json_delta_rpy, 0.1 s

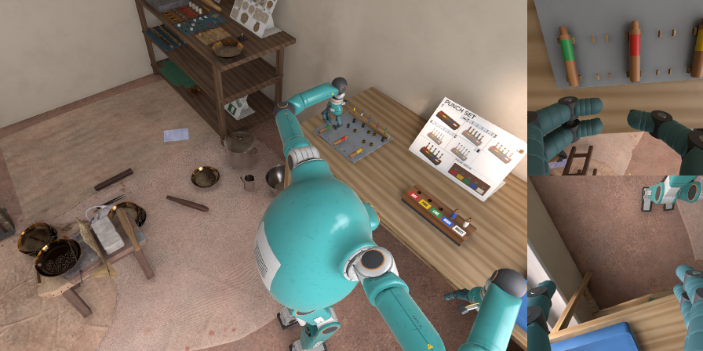R 277 -403 238, 0 0 -100, 0 100 0, 126, tips 0 -75 146, 12 74 147, -12 74 147. L 345 625 115, -3 -2 -100, 20 -98 1, 23, tips 0 20 129, 12 -20 131, -12 -19 131. Base. Camera -410 -584 1306, 21 63 -75, 95 -31 0

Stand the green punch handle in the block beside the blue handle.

{"left": {"position": {"x": -8.5, "y": 22.1, "z": -0.7}, "rotation": {"roll": -0.1, "pitch": 2.0, "yaw": 2.8}}}
